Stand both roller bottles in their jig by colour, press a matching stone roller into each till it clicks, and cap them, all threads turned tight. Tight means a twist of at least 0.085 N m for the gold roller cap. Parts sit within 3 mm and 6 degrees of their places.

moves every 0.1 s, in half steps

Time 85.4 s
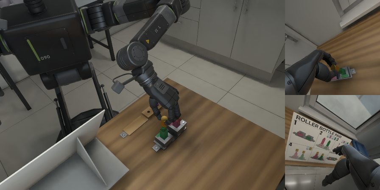C543 R399588343500600500536500407096t515488623i521606624m504606625r487607622l472604602e315561354 L508626358500600500414500551014t515467623i524439625m506438625r490457556l478458551e523564441

L499498502
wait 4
L498500503497500501500
L498504508490500505500
L498506511486500508500
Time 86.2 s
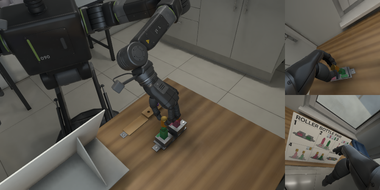C543 R399588343500600500536500407096t515488623i521606624m504606625r487607622l472604602e315561354 L508627359499600499414500551014t515467623i524439625m506438625r490457556l478458551e524565442

L501508510485500510500t503479492i498512496m500512495
L502508508486500508500
L502510508488500509500
L502510508489500507500
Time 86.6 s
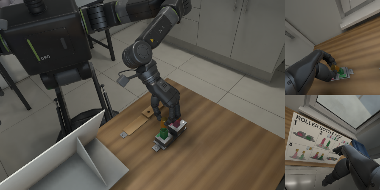C543 R399588343500600500536500407096t515488623i521606624m504606625r487607622l472604602e315561354 L508629360493599488414500551014t515467624i525439625m507438625r490457556l478458551e526568448

L500510507492500505500
L500508504
L498506499501500498500t503480493i497511496m499511495
L496504495507500497500
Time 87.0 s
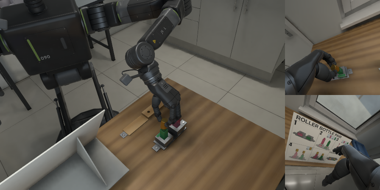C543 R400588343500600500536500407096t515488623i521606624m504606625r487607622l472604602e315561354 L508631360491598485414500551014t515467624i525439625m507438625r490457556l478458551e527570450

L492502493511500493500e489484465
L494500491516500489500
L494498491519500488500
L496500495515500490500
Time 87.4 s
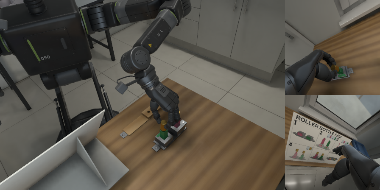C543 R399588343500600500536500407096t515488623i521606624m504606625r487607622l472604602e315561354 L507632359497600495414500551014t515467624i524439625m506438625r490457556l478458551e525567443

L496502500511500493500
hold
L499500502
hold
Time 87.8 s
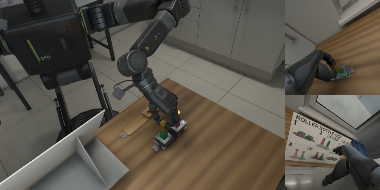C543 R399588343500600500536500407096t515488623i521606624m504606625r487607622l472604602e315561354 L507633359500600500414500551014t515467624i524439625m506438625r490457556l478458551e523566440

hold
L499498502500524500500
L499498502500552500500
L498498503500580500500e525514567
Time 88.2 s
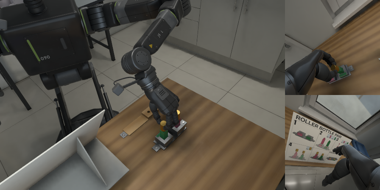C543 R399588343500600500536500407096t515488623i521606624m504606625r487607622l472604602e315561354 L507633359500600500428500569014t516468624i524439625m506439625r490457556l478458551e525567444

L500498504500596500500t503478492
L500498504500598500500
L501500503499592502500
L499498502499584502500e507514530
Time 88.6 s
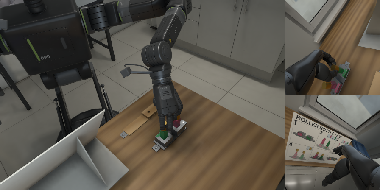C543 R400588343500600500536500407096t515488623i521606624m504606625r487607622l472604602e315561354 L507633359500600501484499599014t517467624i524439625m506439625r490457556l478458551e528571456

L499498502499580502500
L499498502499580502500
L500498500499580502500t501479492e504538493
L500498500498584499500e503554476
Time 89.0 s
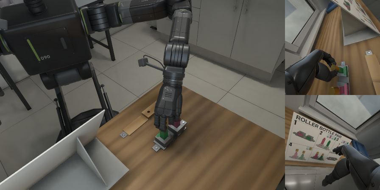C543 R400588343500600500536500407096t515488623i521606624m504606625r487607622l472604602e315561354 L507633359500600501532499595014t517467624i524439625m506439625r490457556l478458551e529575457

L501500503500588500500
L501500503500596500500
L499500502500604500500
L497500501500610500500
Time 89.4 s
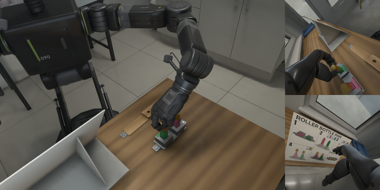C543 R400588343500600500536500407096t515488623i521606624m504606625r487607622l472604602e315561354 L508633359500600500583500556014t516467624i524439625m506439625r490457556l478458551e528583447

L497500501500608500500
L499500502500608500500e456500396
L499500502501610498500
L500500500499608497500e440488398
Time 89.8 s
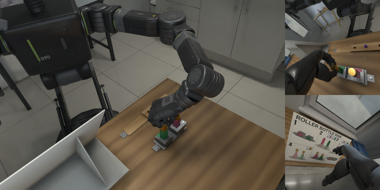C543 R400588343500600500536500407096t515488623i521606624m504606625r487607622l472604602e315561354 L508633359499600499597501476014t516467624i524439625m506439625r490457556l478458551e520584427

L498500499499606497500t500479492i498512496
L499500502500600496500e442476425
L497500501502592497500e442458437
L499498502502582497500e449450453
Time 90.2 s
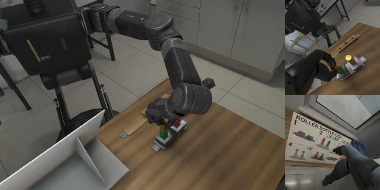C543 R399588343500600500536500407096t515488623i521606624m504606625r487607622l472604602e315561354 L507633359499600500562501421013t515467624i524439625m506439625r490457556l478458551e509579412

L502498501499572497500e461458467
L501500503499550497500
Lt501480493i497510496m500510496
Lt501481493m500509496
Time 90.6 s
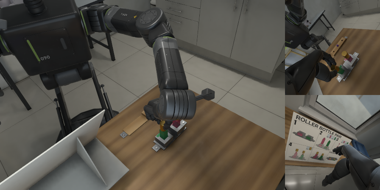C543 R399588343500600500536500407096t515488623i521606624m504606625r487607622l472604602e315561354 L507633359499600500537500407014t515467624i524439625m506438625r490457556l478458551e504574408

Lt501479492m499510496
Lt501478492i498512496
Lt501486495i499508497m500507497
L502500501499496497500t501497499i500502499m501502499
L502500501499488497500t500501500i500499500m501499500
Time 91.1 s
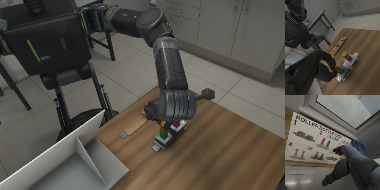C543 R399588343500600500536500407096t515488623i521606624m504606625r487607622l472604602e315561354 L507633359500600500539500408015t515469624i524438625m506438625r490457556l478458551e504574408

L501498503500466500500t500501500i499498500m500498500e505504503
L501498503500440500500t500501500i499498500m500498500
L501498503500414500500t500502500i500497500m500497500
L501498503500398500500t500505500i500495500m500496500r500501502l500501501e545500553
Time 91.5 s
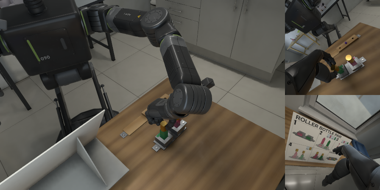C543 R399588343500600500536500407096t515488623i521606624m504606625r487607622l472604602e315561354 L508633358500600500569500427020t515470624i523436625m506436625r490457556l478458551e508575411

L500498504500390500500r500500504l501503503
L500496504500388500500m500497500r500501504l500502505
L500496504500388500500
L501494503498388499500r500503504l500500502
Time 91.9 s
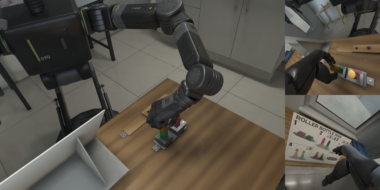C543 R399588343500600500536500407096t515488623i521606624m504606625r487607622l472604602e315561354 L508633359501600501600500495028t515475624i523432625m506432625r490458560l478461555e519574428

L499494502498388499500i500500501r500502504l501500502
L498496503497388501500t500500501r500501505e535484603
L496496502497390501500r500500502l501500502
L496496502497396501500m500500501r500500502l500500502
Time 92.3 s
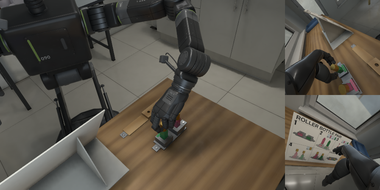C543 R400588343500600500536500407096t515488623i521606624m504606625r487607622l472604602e315561354 L508633359500600501576499565029t515475625i523432626m506431625r490460565l479461558e527571448

L496496500497408501500e501460552
L497496501498420499500
L496496500498428499500l500500501
L495498501500430500500e488458504
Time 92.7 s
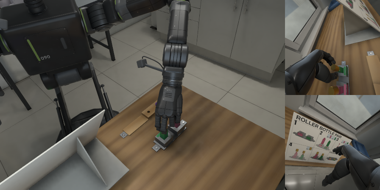C543 R400588343500600500536500407096t515488623i521606624m504606625r487607622l472604602e315561354 L508633359500600500527500596028t515475625i523432626m506431626r490460566l478461559e526562455

L496496502500434500500e493478500
L497498501500436500500e499498497
L497498501500430500500e503516488
L497498501500418500500e506532478
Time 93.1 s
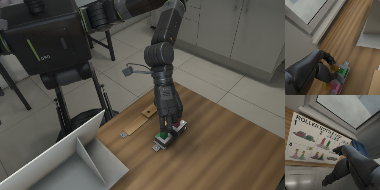C543 R400588343500600500536500407096t515488623i521606624m504606625r487607622l472604602e315561354 L507633359499600501475499597028t515475625i523432626m506431626r490460566l478461560e525560455

L500496500498408499500e505542461
L499496497498400499500e497532440
L498496499500392500500
L497500501503388499500
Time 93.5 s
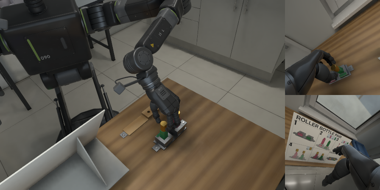C543 R400588343500600500536500407096t515488623i521606624m504606625r487607622l472604602e315561354 L507633359499600499419500558028t515475625i523432626m506431626r490460566l478461560e525566444

L497498501503388499500e456482396
L497498501501388498500
L497498501501390498500e449492411
L497498501502406501500
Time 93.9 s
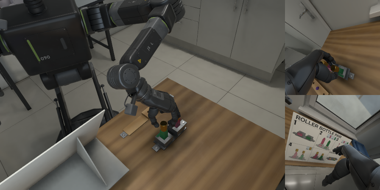C543 R399588343500600500536500407096t515488623i521606624m504606625r487607622l472604602e315561354 L507633359500600499401500487028t515475625i523432626m506431626r490460566l478461560e516564426

L497498501502428501500e463500445
L498498503502458501500
L499498502
hold
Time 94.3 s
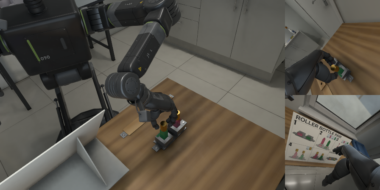C543 R399588343500600500536500407096t515488623i521606624m504606625r487607622l472604602e315561354 L507633359500600500407500463028t515475625i523432626m506431626r490460566l478461560e512564420

hold
Lt500498500i500502500m500501500
L499498502500504500500t500494500i500506500m500506500
L499498502500506500500t500494500i500506500
L501496503500508500500t500494500i500506500m500506500
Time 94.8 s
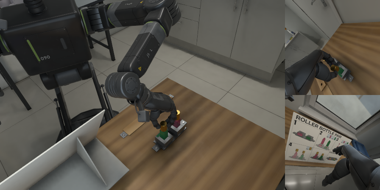C543 R399588343500600500536500407096t515488623i521606624m504606625r487607622l472604602e315561354 L507633359500600500406500465019t515470625i524437626m506436626r490460566l478461560e512564420

L501498503500508500500t501496499i500503499m500503499
L499498502500508500500t502486495i499507497m500506497r500499498l501500498
L499498502500510500500t503477491i498511496m499510495r500500497
L499496502500530500500t502479492r500500497l501500497
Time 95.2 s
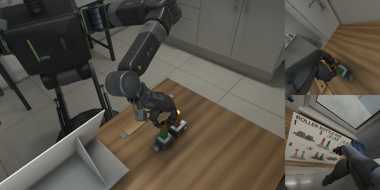C543 R399588343500600500536500407096t515488623i521606624m504606625r487607622l472604602e315561354 L507633359500600500404500470015t515468624i524438625m506438625r490460565l479461558e513564421

L498498503498554499500t502476491i498513496m499511495r500500497
L500498504498580499500t502476491i498515495m500512495r500500497l501500497e534492556
L500498504500598500500r500500497
L500496504500606500500i498514495m500511495r500500497l500500498
